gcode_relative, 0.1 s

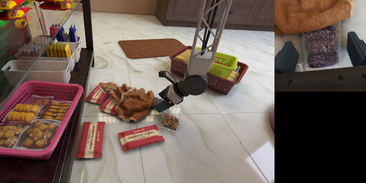R 721 -273 26, 56 -25 -79, -41 -91 0, 91. Camera 942 321 532, -14 -79 -60, -99 12 8

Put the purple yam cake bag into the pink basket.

G91 G1 X-0.4 Y-1.3 Z-0.6
